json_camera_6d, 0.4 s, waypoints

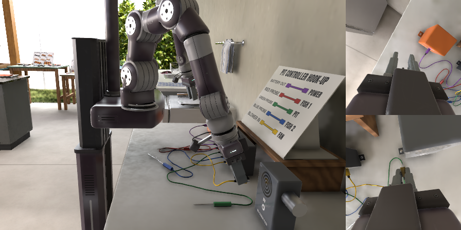R 188 175 715, 37 89 26, 6 26 -97, 13. L 112 -100 1427, 24 90 37, 42 24 -87, 30. Base. Camera 444, 3 -97 -26
{"right": {"position": [0.188, 0.175, 0.715], "rotation": [0.929, -0.368, -0.041, 0.059, 0.255, -0.965], "gripper": 0.013}, "left": {"position": [0.112, -0.100, 1.427], "rotation": [0.873, -0.368, 0.321, 0.423, 0.241, -0.873], "gripper": 0.030}, "base": [0.000, 0.000, 0.000]}

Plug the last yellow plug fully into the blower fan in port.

{"right": {"position": [0.191, 0.191, 0.699], "rotation": [0.930, -0.367, -0.037, 0.063, 0.256, -0.965], "gripper": 0.000}, "left": {"position": [0.112, -0.100, 1.427], "rotation": [0.873, -0.368, 0.322, 0.423, 0.240, -0.874], "gripper": 0.030}, "base": [0.000, 0.000, 0.000]}
